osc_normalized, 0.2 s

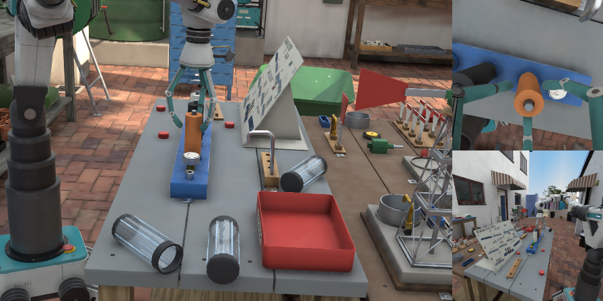R 356 -443 135, -2 0 -100, -64 -77 1, 54, tips 0 -33 199, 29 17 199, -29 17 200. Base. Camera -129 -1680 574, 40 85 -36, 91 -40 6

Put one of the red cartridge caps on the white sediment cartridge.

[0.004, 0.025, 0.246, 0.000, 0.000, 0.000, 0.39, 0.000, 0.000, 0.000, 0.000, 0.000, 0.000, 0.000, 0.000, 0.000, 0.000, 0.000, 0.000]
